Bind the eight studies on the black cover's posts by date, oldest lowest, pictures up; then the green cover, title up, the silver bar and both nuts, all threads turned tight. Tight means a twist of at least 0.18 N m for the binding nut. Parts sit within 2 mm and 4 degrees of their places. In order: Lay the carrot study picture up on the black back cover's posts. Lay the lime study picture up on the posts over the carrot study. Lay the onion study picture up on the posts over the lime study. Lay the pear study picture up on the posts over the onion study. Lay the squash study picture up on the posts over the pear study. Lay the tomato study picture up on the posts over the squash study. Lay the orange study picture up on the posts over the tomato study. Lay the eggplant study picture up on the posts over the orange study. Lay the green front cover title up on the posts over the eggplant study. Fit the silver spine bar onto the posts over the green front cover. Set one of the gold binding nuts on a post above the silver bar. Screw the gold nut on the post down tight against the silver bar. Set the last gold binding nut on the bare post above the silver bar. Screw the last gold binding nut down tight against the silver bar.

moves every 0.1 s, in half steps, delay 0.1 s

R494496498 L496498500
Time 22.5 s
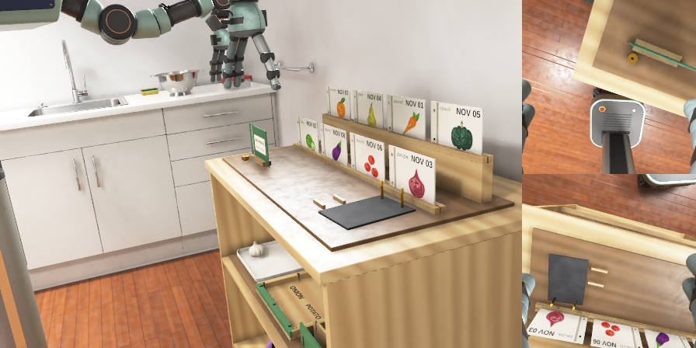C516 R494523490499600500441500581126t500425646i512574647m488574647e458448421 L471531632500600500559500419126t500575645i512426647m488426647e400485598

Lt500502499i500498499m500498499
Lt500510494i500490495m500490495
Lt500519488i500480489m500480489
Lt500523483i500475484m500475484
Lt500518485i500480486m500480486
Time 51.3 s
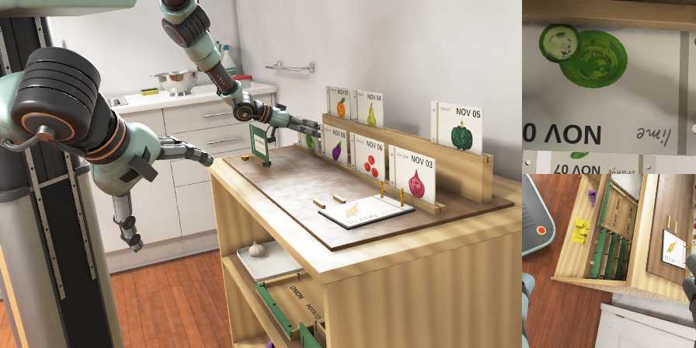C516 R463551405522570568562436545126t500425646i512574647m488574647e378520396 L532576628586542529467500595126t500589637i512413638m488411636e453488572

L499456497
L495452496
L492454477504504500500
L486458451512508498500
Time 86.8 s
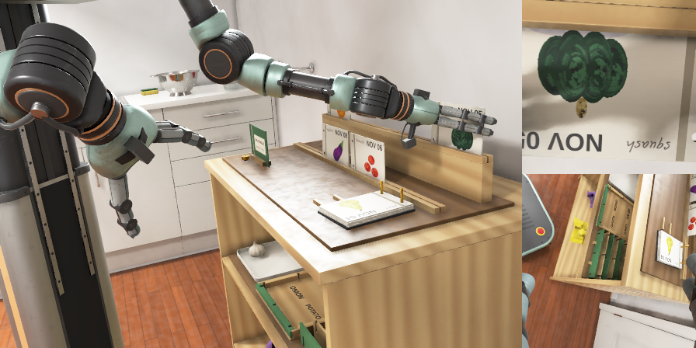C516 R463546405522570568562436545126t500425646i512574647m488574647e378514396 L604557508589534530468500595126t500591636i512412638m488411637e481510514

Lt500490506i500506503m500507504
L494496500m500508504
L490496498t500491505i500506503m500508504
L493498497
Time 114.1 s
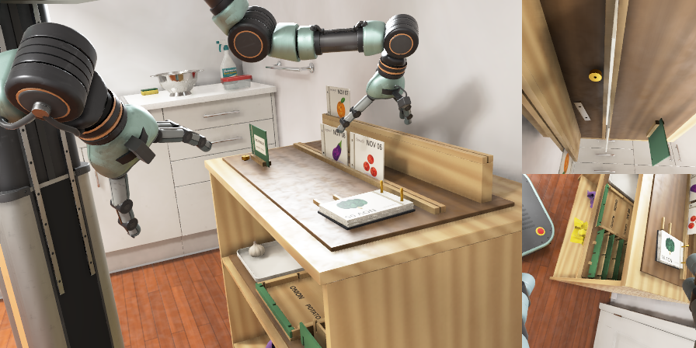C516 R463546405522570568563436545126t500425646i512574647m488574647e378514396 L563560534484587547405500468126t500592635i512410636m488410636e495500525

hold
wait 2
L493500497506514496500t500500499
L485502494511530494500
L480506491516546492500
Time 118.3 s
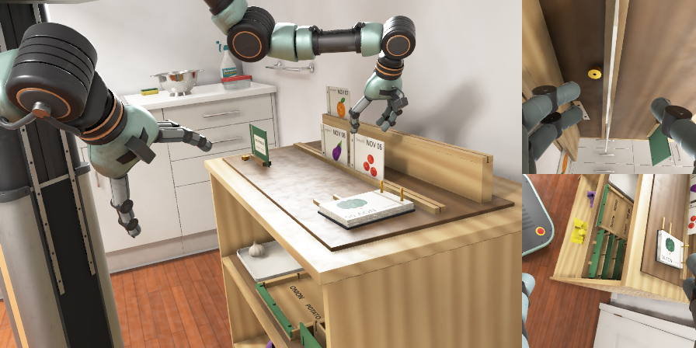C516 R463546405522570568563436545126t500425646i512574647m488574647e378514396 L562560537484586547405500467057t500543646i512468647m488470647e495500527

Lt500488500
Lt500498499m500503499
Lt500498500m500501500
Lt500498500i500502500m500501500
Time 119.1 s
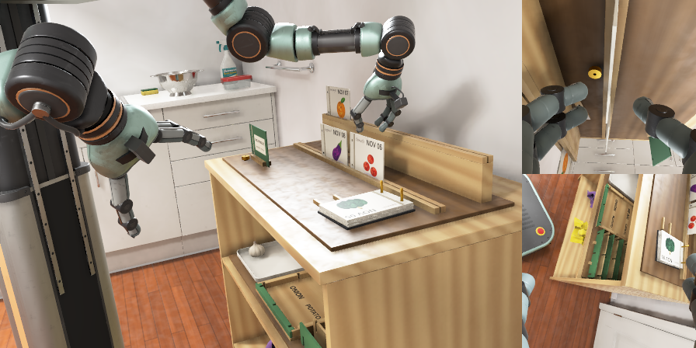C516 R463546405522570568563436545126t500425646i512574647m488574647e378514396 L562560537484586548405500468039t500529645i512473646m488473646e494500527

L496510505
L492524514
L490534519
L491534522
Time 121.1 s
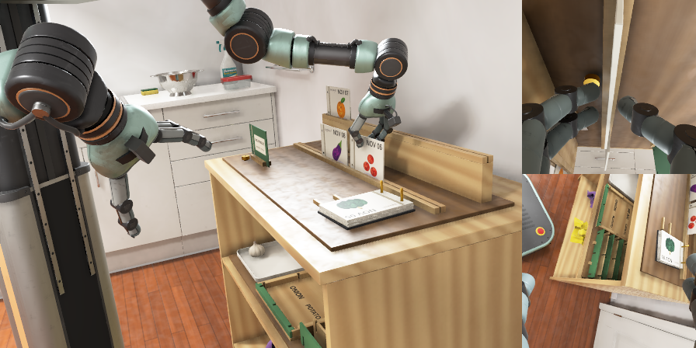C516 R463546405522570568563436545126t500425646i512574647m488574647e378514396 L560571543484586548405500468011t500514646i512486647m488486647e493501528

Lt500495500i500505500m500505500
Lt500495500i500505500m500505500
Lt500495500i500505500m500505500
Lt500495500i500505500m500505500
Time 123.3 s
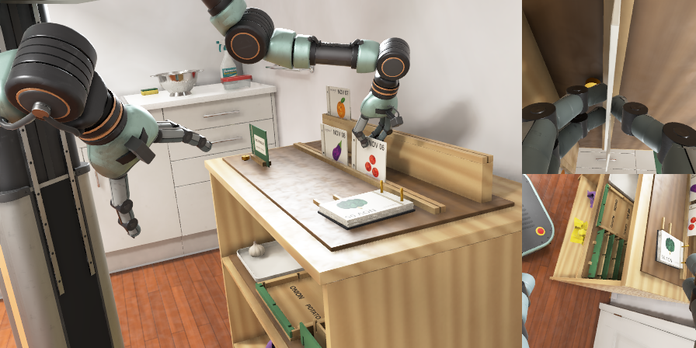C516 R463546405522570568563436545126t500425646i512574647m488574647e378514396 L561571541484587547405500468000t500508646i512493647m488492647e494501527

Lt500498499i500502499m500502499
Lt500501500i500499500m500499500
Lt500502500i500498500m500498500
Lt500503500i500497500m500497500
Lt500504500i500496500m500496500
Lt500510500i500490500m500490500
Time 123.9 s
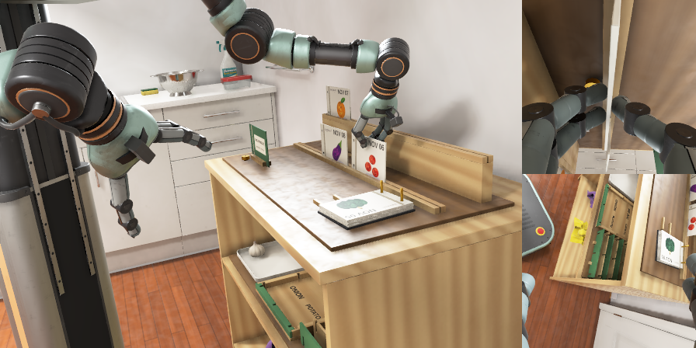C516 R463546405522570568563436545126t500425646i512574647m488574647e378514396 L561571541484587547405500468005t500512646i512490647m488489647e494501527

Lt500511500i500489500m500490500
hold
Lt500504500
hold
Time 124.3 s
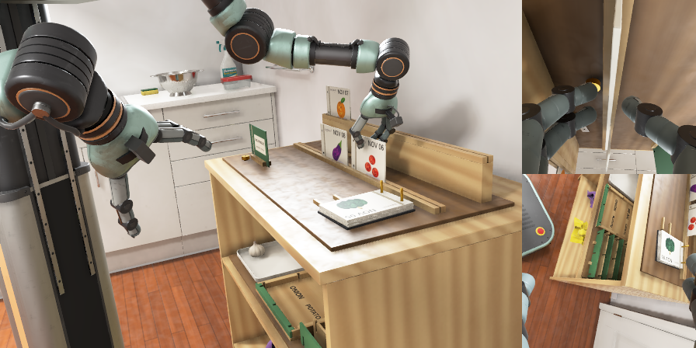C516 R463546405522570568563436545126t500425646i512574647m488574647e378514396 L561571541484587547405500468025t500522646i512480647m488480647e494501527

hold
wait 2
L502472486t500506500i500494500m500494500
L507446473500498500500t500507500i500493500m500493500
L509440469
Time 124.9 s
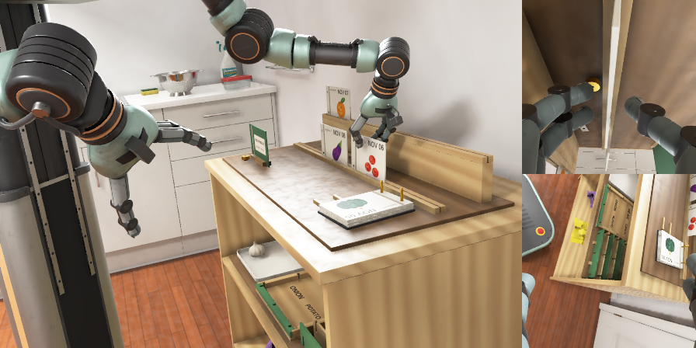C516 R463546405522570568563436545126t500425646i512574647m488574647e378514396 L562566538484587547405500468034t500526646i512475647m488476647e494501527

L505448472
L503468484
hold
hold
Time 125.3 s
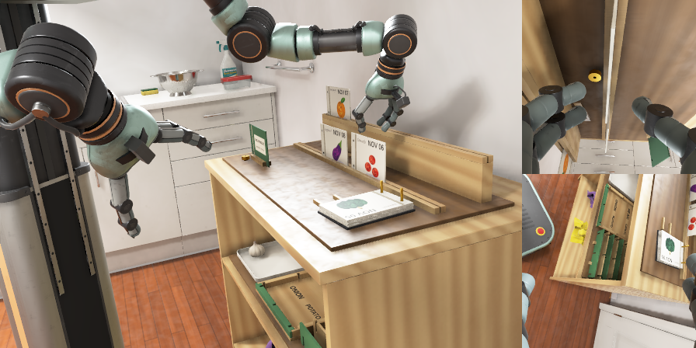C516 R463546405522570568563436545126t500425646i512574647m488574647e378514396 L563559534484587547405500468040t500529646i512472647m488472647e495500526

L497498501
Lt500504500i500496500m500495500
Lt500513500i500487500m500487500
Lt500520500i500480500m500479500
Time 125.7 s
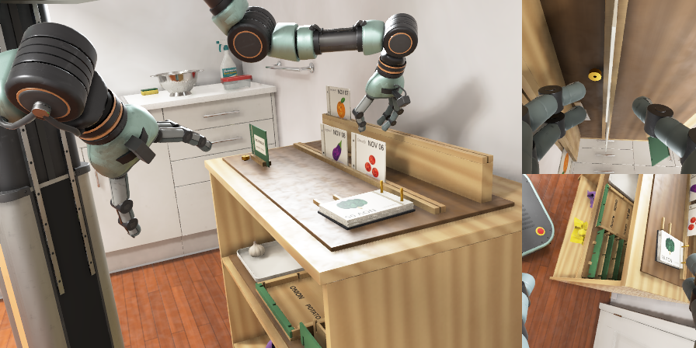C516 R463546405522570568563436545126t500425646i512574647m488574647e378514396 L563559534484587547405500468043t500531646i512470647m488470647e495500526

Lt500526500i500474500m500474500
Lt500527499i500472499m500472499
Lt500529499i500476500m500476500
Lt500527494i500475495m500475495
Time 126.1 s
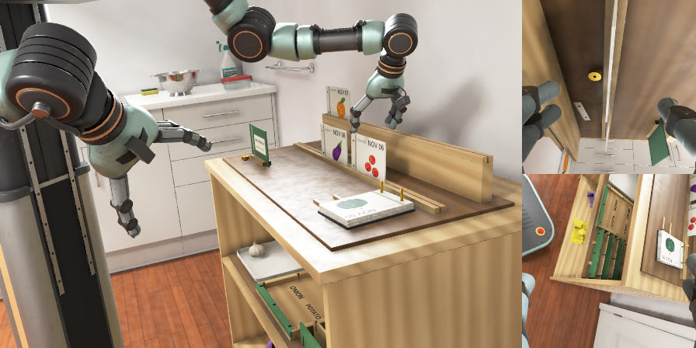C516 R463546405522570568563436545126t500425646i512574647m488574647e378514396 L563559534484587547405500468111t500565646i512437647m488437647e495500526

Lt500525490i500472488m500472488
Lt500526482i500469483m500469483
Lt500514490i500486493m500486493
Lt500492506i500508506m500508506
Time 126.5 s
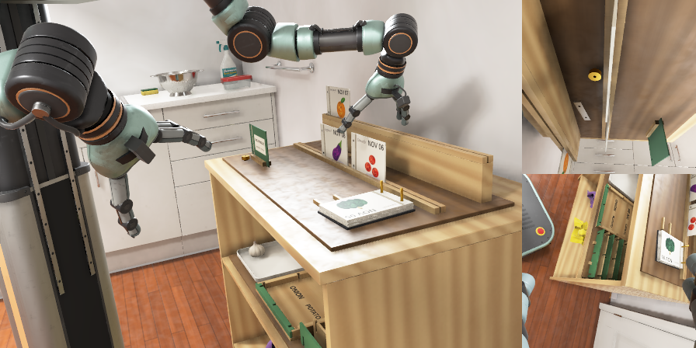C516 R463546405522570568563436545126t500425646i512574647m488574647e378514396 L563559534484587547405500468126t500595632i512406634m488406634e495500526

Lt500494505i500507504m500507504
Lt500498501i500501499m500501499
hold
hold
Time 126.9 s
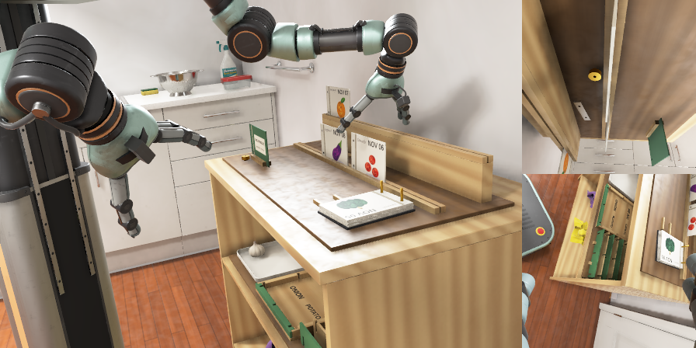C516 R463546405522570568563436545126t500425646i512574647m488574647e378514396 L563559534484587547405500468126t500590636i512412637m488412637e495500526

hold
hold
hold
L493500497505514498500t500501500
L485502494513530495500t500501499
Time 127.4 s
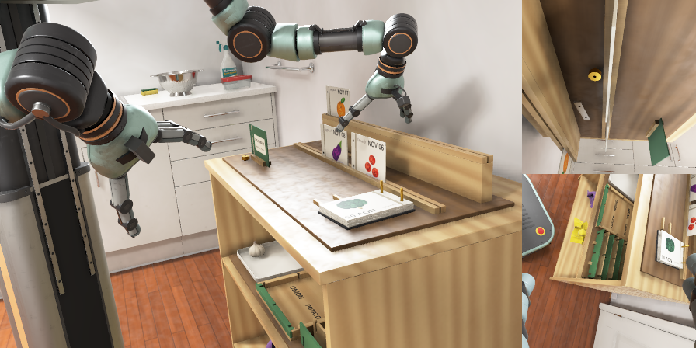C516 R463546405522570568563436545126t500425646i512574647m488574647e378514396 L563559534485587548405500468126t500591635i512410636m488409636e494501526

L478506491518546493500
L477506488522554490500
L476510490524558489500
L477514493525558487500
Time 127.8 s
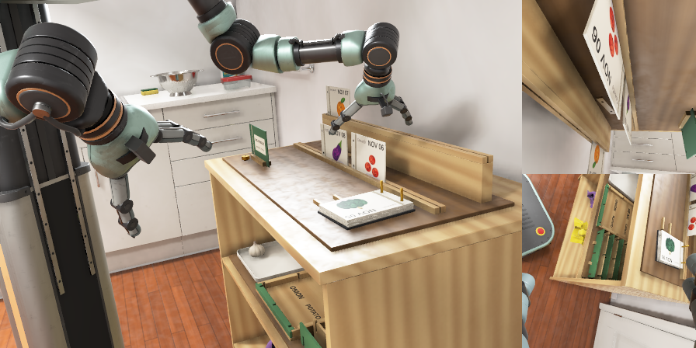C516 R463546405522570568563436545126t500425646i512574647m488574647e378514396 L560561533509579561400509503126t500592634i512410636m488409635e478509527

L481518494523558486500
L483522495523560486500
L486522498525558487500
L486524503526558485500
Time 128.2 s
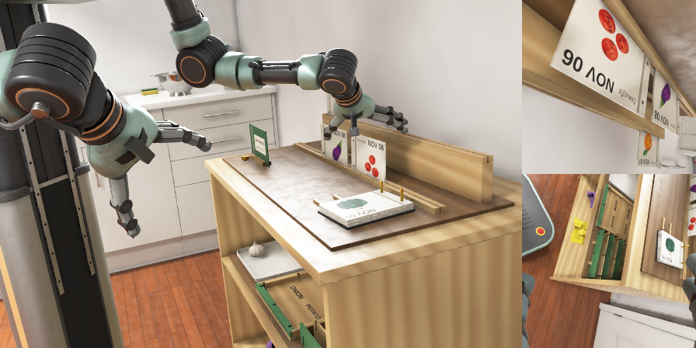C516 R463546405522570568562436545126t500425646i512574647m488574647e378514396 L557565531543566562413513547126t500592634i512410636m488409635e459513530

L487526505524558484500
L489528511524558484500
L491530522526558485500
L494528530523554488500
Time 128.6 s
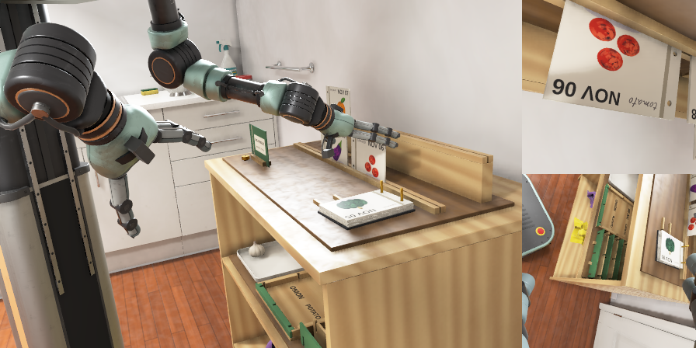C516 R463546405522570568562436545126t500425646i512574647m488574647e378514396 L555570533573548548442509581126t500592634i512410636m488409635e445510537

L495524533519544491500
L495518526514530493500
L498508514508516497500
hold
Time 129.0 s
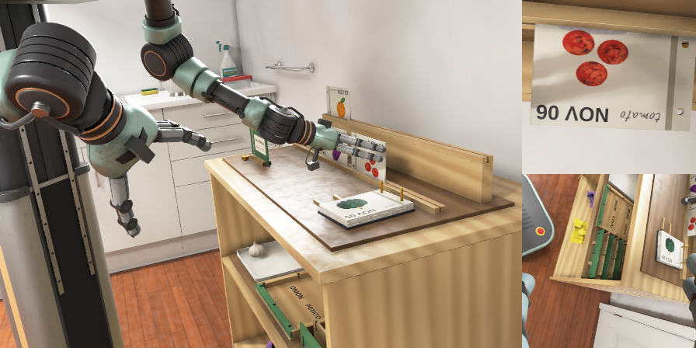C516 R463546405522570568562436545126t500425646i512574647m488574647e378514396 L555575538587538531467500594126t500592634i512410636m488409635e443507544

hold
hold
L513508505
L526516511
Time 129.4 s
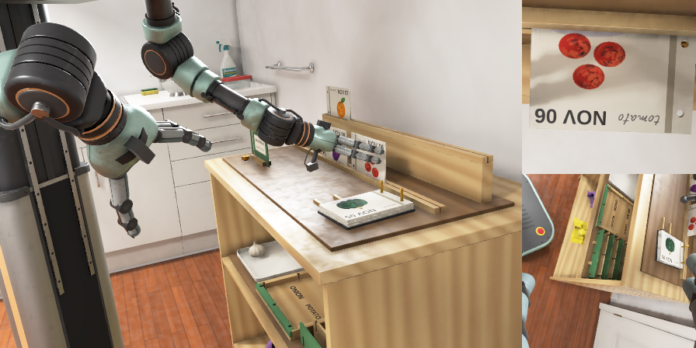C516 R463546405522570568562436545126t500425646i512574647m488574647e378514396 L555575538587538530468500595126t500592634i512410636m488409635e444507544

L532512511
L527504509t500502499i500498499m500498499
L518500508
L511498505
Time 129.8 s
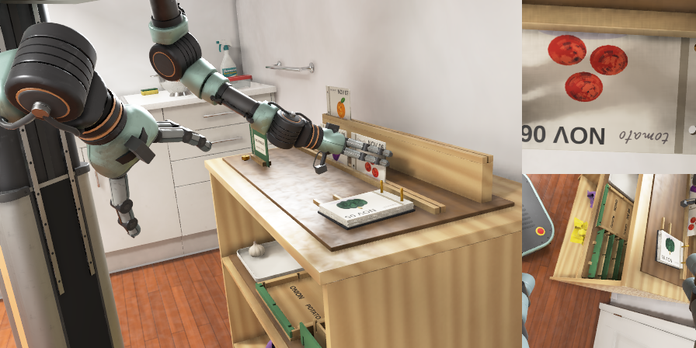C516 R463546405522570568563436545126t500425646i512574647m488574647e378514396 L561578541587538530468500595126t500593634i512409635m488409635e450508543

hold
hold
hold
Lt500491507i500508506m500508506
Lt500487509i500512508m500511508
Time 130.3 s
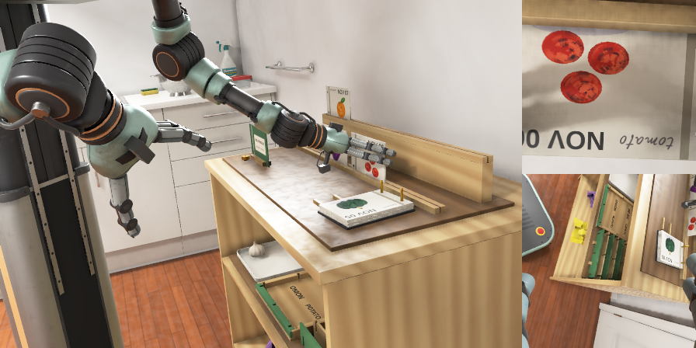C516 R463546405522570568562436545126t500425646i512574647m488574647e378514396 L562578541587538530468500595126t500593634i512409635m488409635e450508543

Lt500491506i500512508m500512508
Lt500497501i500500499m500503501
Lt500493503i500502500m500505502
Lt500489506i500504501m500508503
